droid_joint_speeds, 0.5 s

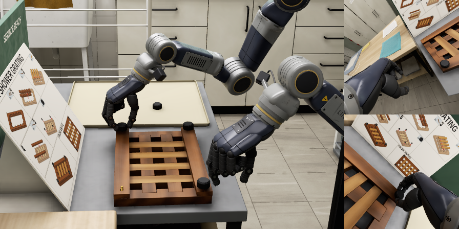R joints 24 30 -40 89 9 -76 17, 570 -159 933, 0 0 -100, 100 3 0, 22, tips 16 27 124, 24 64 125, 6 64 125, -10 43 56, -22 42 51. L joints 80 34 -63 122 36 -94 6, 420 311 1022, 0 0 -100, -100 0 0, 25, tips 14 -19 125, 15 -75 126, 7 -44 74, -10 -40 66, -21 -39 60. Torso joints 657. Base. Camera 733 1140 1545, -21 -89 -41, -98 22 2

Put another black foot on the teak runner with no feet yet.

[0.00, 0.00, 0.00, -0.01, 0.00, 0.01, 0.00, 0.70, 0.000, -0.032, 0.007, 0.004, 0.017, 0.002, 0.000, 0.020, 0.005, 0.000, 0.000, 0.000, 0.000, 0.000, 0.000, 0.00, 0.00, 0.00, 0.00, 0.00, 0.00, 0.00, 0.74, 0.000, 0.000, 0.000, 0.000, 0.000, 0.000, 0.000, 0.000, 0.000, 0.000, 0.000, 0.000, 0.000, 0.000, 0.000, 0.000, 0.000, 0.000, 0.000]
